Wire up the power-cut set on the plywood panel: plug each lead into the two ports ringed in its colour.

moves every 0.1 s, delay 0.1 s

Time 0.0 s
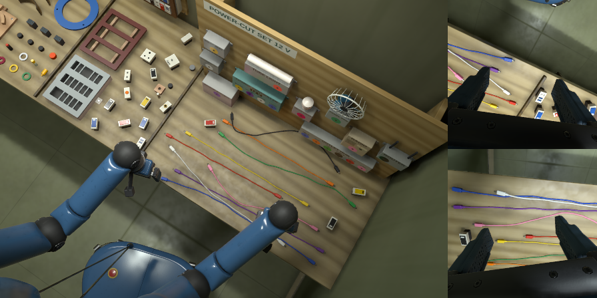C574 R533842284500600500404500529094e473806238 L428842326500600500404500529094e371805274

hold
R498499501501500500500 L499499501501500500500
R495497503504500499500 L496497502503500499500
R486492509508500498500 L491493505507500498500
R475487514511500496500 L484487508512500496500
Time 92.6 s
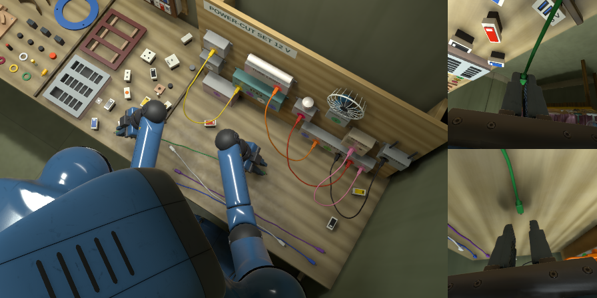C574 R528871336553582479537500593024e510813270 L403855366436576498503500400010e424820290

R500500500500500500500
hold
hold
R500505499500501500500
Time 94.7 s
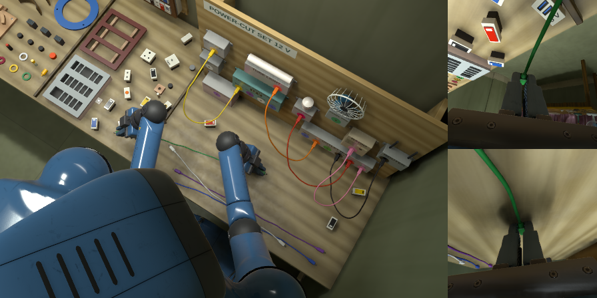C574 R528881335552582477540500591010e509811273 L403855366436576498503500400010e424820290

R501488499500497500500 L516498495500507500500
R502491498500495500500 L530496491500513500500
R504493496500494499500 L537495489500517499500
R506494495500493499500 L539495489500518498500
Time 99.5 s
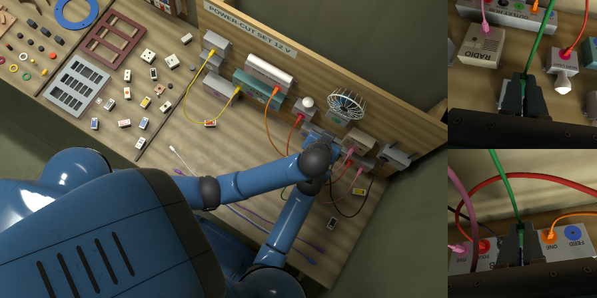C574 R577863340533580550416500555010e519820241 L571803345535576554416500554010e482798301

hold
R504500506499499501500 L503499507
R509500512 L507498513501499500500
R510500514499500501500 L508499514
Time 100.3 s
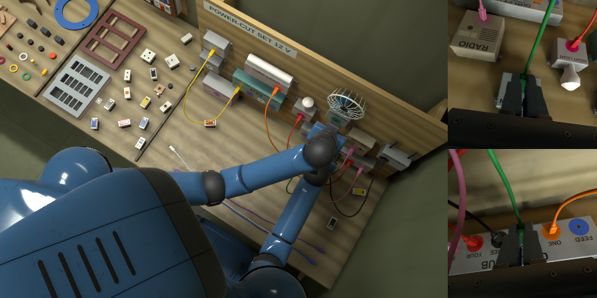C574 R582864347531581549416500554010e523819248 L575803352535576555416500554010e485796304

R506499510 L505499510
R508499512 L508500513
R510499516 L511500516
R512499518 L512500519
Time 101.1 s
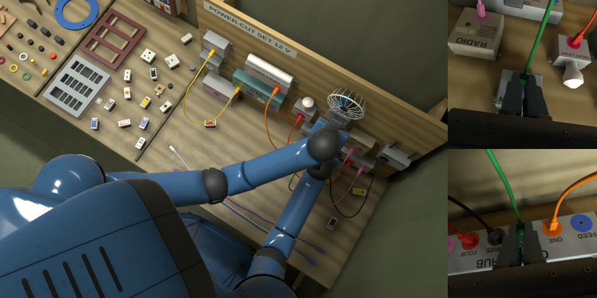C574 R583863349530583547416500554010e527817255 L576802354534578553416499554010e488792307

R500500498 L500500499
R498499497 L499500498
L499500499
hold
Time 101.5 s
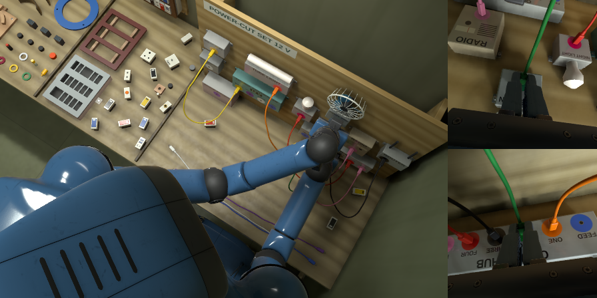C574 R583864349531582549416500554010e525818251 L576802354535576554416500554010e486794306

hold
hold
hold
L499499498
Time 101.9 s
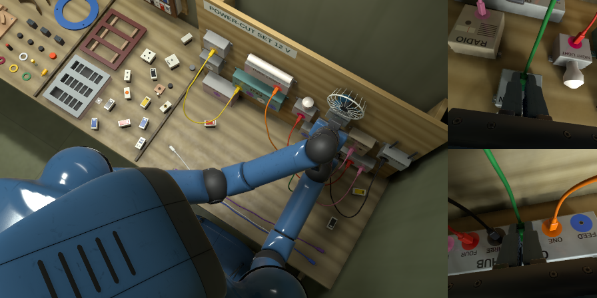C574 R583864349531581549416500554010e525818251 L576802354536576555416500554010e486794306

R499499498 L499499497
hold
hold
L499499499
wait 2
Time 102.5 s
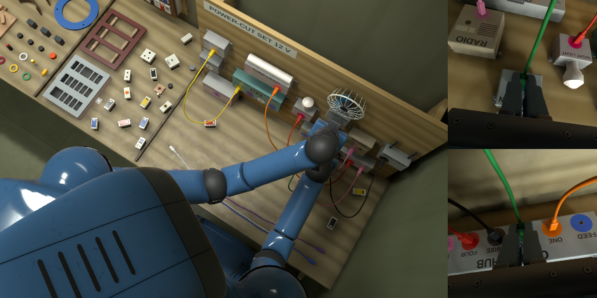C574 R583864349531581549416499554010e525818251 L576802354536576555416500554010e486794305

hold
R499499498500500500518 L499499498500500500514
hold
hold
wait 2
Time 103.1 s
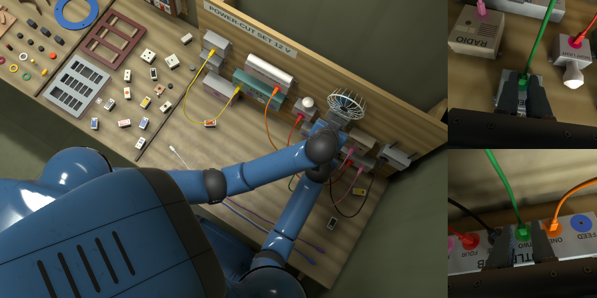C574 R583863349531581549416499554028e525818251 L576802353536576555416500554024e486794305

hold
R499498499 L499498499
R497493495 L497494495
R495484490 L490489490
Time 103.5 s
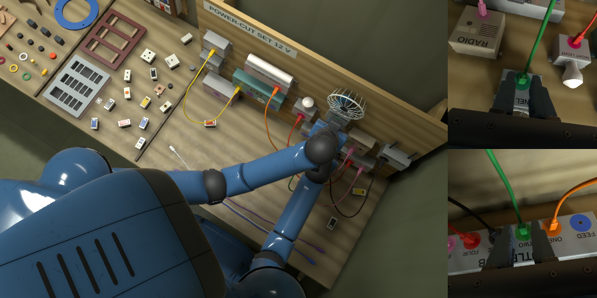C574 R582862348531581549416499554028e524818250 L576801352536576555416500554024e486795305

R494473484500500501500 L478484486500498500500
R494466480501501502500 L465486486500496500500
R496463479501503504500 L454496493500494500500
R497466480501504505500 L449508500500493501500
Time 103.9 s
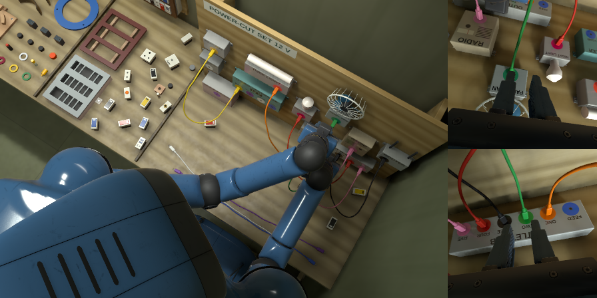C574 R580848340530582550417496556028e522819245 L562797348533575557413501550024e480801302

R498470481501506506500 L448515505500492501500
R498475481500507506500 L448519506500490501500
R496479481500508507500 L448520507501489501500
R494482480500509507500 L449521506501489501500
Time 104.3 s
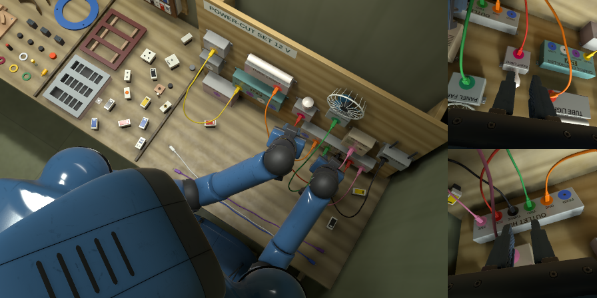C574 R579838333527583548423489562028e522819243 L542803350526576560408500540024e468808301

R491486478500510507500 L450523506500488500500
R489491477499511506500 L450525506500487500500
R486496477498513506500 L450526505501486501500
R484501476498515506500 L452527505501485501500
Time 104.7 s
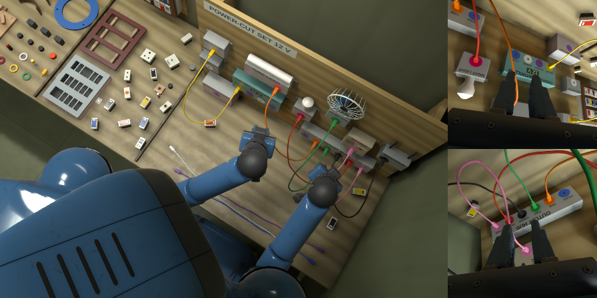C574 R574833322526587542438482576028e519820239 L517815353513575565402499520024e447817298

R481507474497516504500 L454528504501484500500
R478513473496517503500 L456528502501484501500
R477517473495517502500 L460527501501484501500
R477520474495517500500 L464526501501484500500
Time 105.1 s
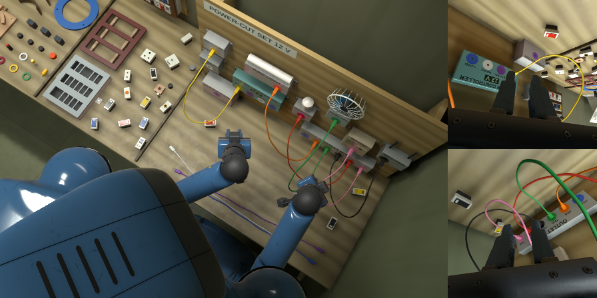C574 R564838310531590530460484590028e513820229 L498827354496574567400499496024e432820294

R478523476495517498500 L467525500501484501500
R479525477495517497500 L470524500501485501500
R481525477495517496500 L472524500501486500500
R482525477495517496500 L473524500501487500500
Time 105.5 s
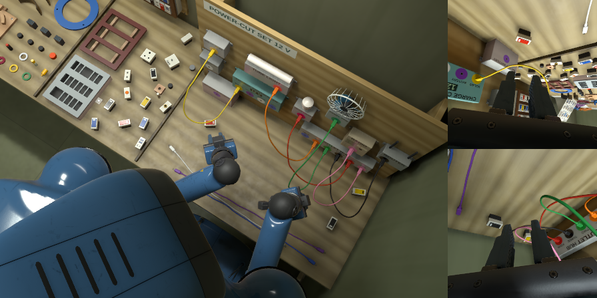C574 R555848300541590514484492598028e511819218 L484838355481573566404499473024e424820291

R484524478496518496500 L473523500501488501500
R485522479496518495500 L473523500501488501500
R487521479496517495500 L473524501501488500500
R489520479497517495500 L472525502501489500500
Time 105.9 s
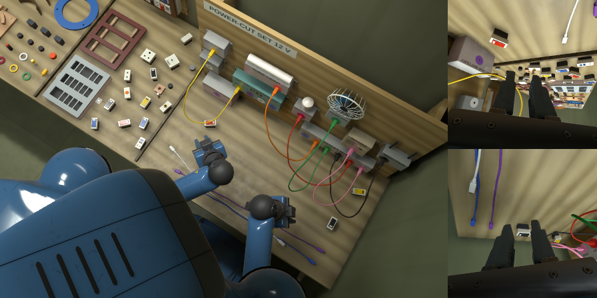C574 R549857291549587498507498600028e513818214 L474847355470572563409499458024e419820289

R491519479498518496500 L471526502501489500500
R492517479498518496500 L469526502501489500500
R494516479498518497500 L468526503500490500500
R495514480499518498500 L468527504500491500500
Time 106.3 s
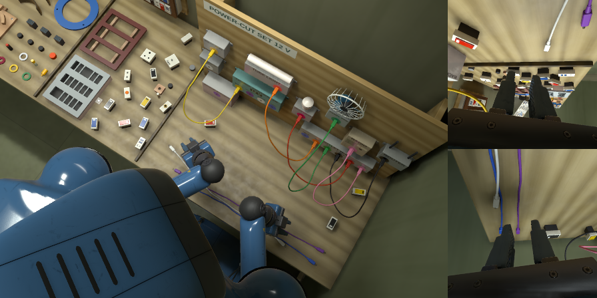C574 R545866281552583480537500593028e516818213 L459860356458571557419499442024e413819285

R496512481499517499500 L469526504501491500500
R497510483499514499500 L473523503501493500500
R498507488500510499500 L482516502500495500500
R499504493500506500500 L489509501500497500500
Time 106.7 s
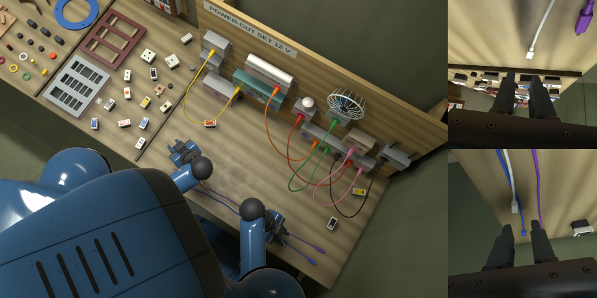C574 R544870274548582469554500584028e515818213 L448870358453571553425500434024e410819282

hold
hold
hold
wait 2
L501499501
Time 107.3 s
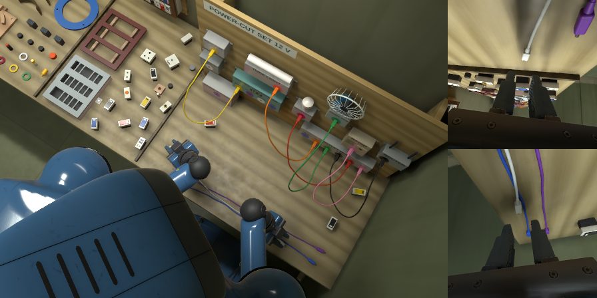C574 R543871273547582467557500582028e515818213 L446871358452571552426500432024e410819281

L501499502
hold
hold
L500501500
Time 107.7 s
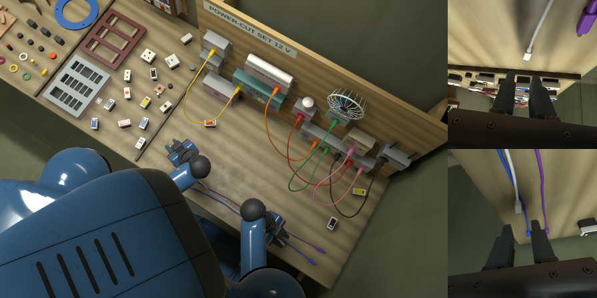C574 R543871273547582467557500582028e515818213 L446871359452571552426500432024e411819281

R500504499500501500500 L499505500
R500510499 L498510500
R500517499 L497517500
R500521499500501500500 L497521500500501500500
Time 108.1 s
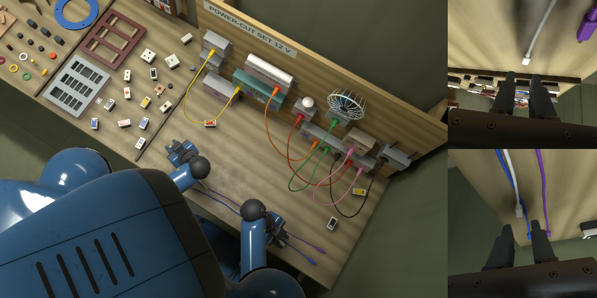C574 R543875273547582467558500581028e515818213 L446876359452571552426500432024e411819281

R500517500 L499518500
R500511501 L500512500
R500506500 L500506500
hold
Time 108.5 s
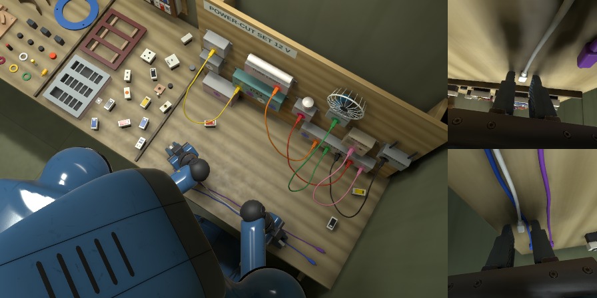C574 R543881273546582466559500581028e515818214 L445881359452571552426500433024e412819282

hold
R500499500500500500472 L500499500500500500476
hold
R500500500 L500500500
hold
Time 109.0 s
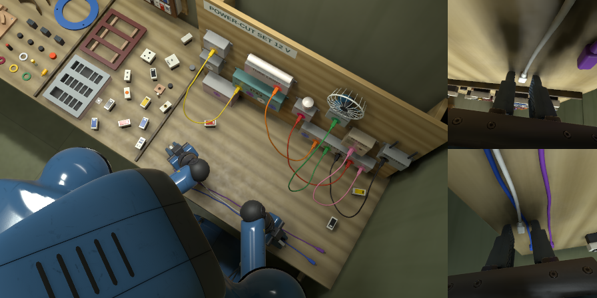C574 R543881273546582466559500581016e515818214 L445881359452571552426500433024e412819282

hold
hold
R500499500 L500498500
R500493500 L500493500
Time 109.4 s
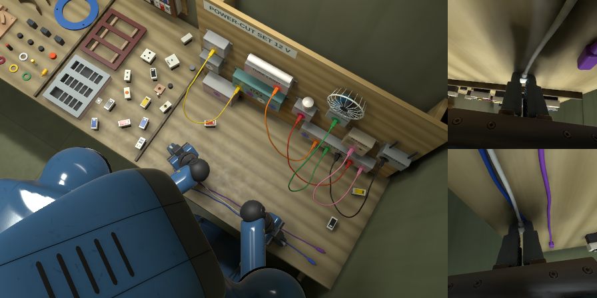C574 R543881273546582466559500581010e515818214 L445881359452571552426500433010e411819282

R500487501500499500500 L500486500
R498484506499493500500 L502479499500502499500
R496483513498486499500 L504474498500504499500
R493484524497483499500 L506470498499505500500
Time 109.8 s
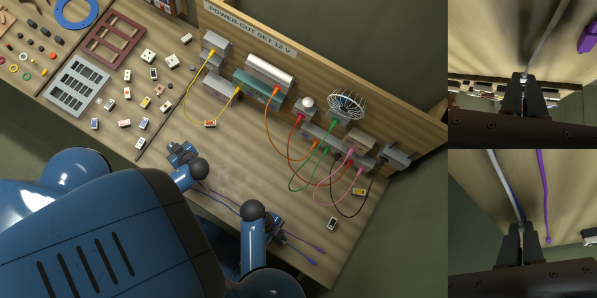C574 R543875275549582469553501585010e516818214 L446874359454571553424500435010e409818280

R490485534497482499500 L507466500499505500500
R488486541496482500500 L506463504499506500500
R487486544496482500500 L505462509498507501500
R487486547497482500500 L504461514498508501500
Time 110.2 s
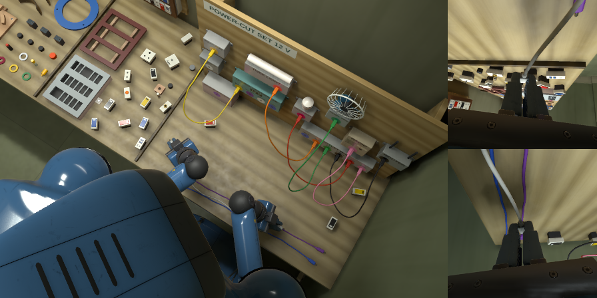C574 R539869290557580479528505596010e517820225 L449859359459572556419499442010e408818280

R487486547498482499500 L503460518498508500500
R487486546498482499500 L501461522498509498500
R487487546497481500500 L500463526498510496500
R486487545497481500500 L500466530499511494500
